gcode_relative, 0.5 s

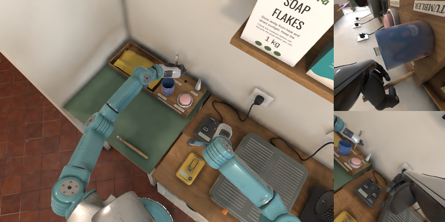R 519 -60 234, 0 0 -100, 100 -1 0, 30, tips 15 24 124, 21 69 126, 4 69 125. L 785 275 115, 86 21 -47, -26 96 -5, 11, tips 18 -27 107, 18 -63 108, 6 -44 67. Base. Camera 199 -21 1106, 33 19 -92, 55 -83 3

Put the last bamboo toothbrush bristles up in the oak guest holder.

T1 G91 G1 X0.0 Y0.0 Z0.0 A0.0 B0.0 C0.0 S30.1
T2 G91 G1 X-9.9 Y-2.1 Z10.2 A0.0 B0.0 C0.0 S12.4
T2 M100 (thumb) 0.2 -1.3 0.1
T2 M100 (middle) 0.0 0.0 4.1
